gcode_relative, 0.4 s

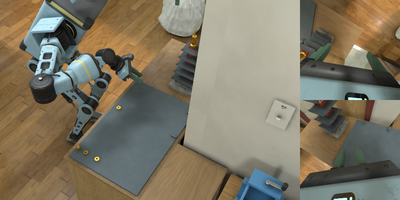R 486 -253 925, 68 26 -68, 37 -93 1, 31. L 567 162 1130, 0 0 -100, 0 100 0, 110. Base. Camera 854 -1401 2143, -17 64 -75, 96 29 2

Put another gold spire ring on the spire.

T1 G91 G1 X-57.3 Y-63.0 Z-58.3 A0.0 B0.4 C12.5 S33.8
